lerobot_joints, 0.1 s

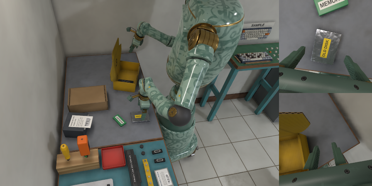R joints 0 3 -5 118 32 -112 40, 406 -247 135, 40 -10 -91, 0 -99 10, 32. L joints 16 55 -61 121 61 -92 105, 263 256 61, 7 2 -100, 28 -96 0, 102. Torso joints 460. Base. Camera 229 1007 990, 5 -69 -72, -99 -13 6
{"right_j1.pos": -0.1, "right_j2.pos": 2.8, "right_j3.pos": -4.8, "right_j4.pos": 118.3, "right_j5.pos": 31.6, "right_j6.pos": -112.3, "right_j7.pos": 39.8, "right_grip.pos": 29, "left_j1.pos": 16.3, "left_j2.pos": 55.4, "left_j3.pos": -60.8, "left_j4.pos": 121.5, "left_j5.pos": 60.9, "left_j6.pos": -92.1, "left_j7.pos": 105.1, "left_grip.pos": 93, "t1.pos": 459.8, "forward.pos": 0.0, "left.pos": 0.0, "turn_left.pos": 0.0}

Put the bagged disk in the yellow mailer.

{"right_j1.pos": -0.1, "right_j2.pos": 2.8, "right_j3.pos": -4.8, "right_j4.pos": 118.3, "right_j5.pos": 31.6, "right_j6.pos": -112.3, "right_j7.pos": 39.8, "right_grip.pos": 29, "left_j1.pos": 16.1, "left_j2.pos": 55.3, "left_j3.pos": -60.9, "left_j4.pos": 121.2, "left_j5.pos": 60.5, "left_j6.pos": -91.8, "left_j7.pos": 105.0, "left_grip.pos": 93, "t1.pos": 459.9, "forward.pos": 0.0, "left.pos": 0.1, "turn_left.pos": 0.0}
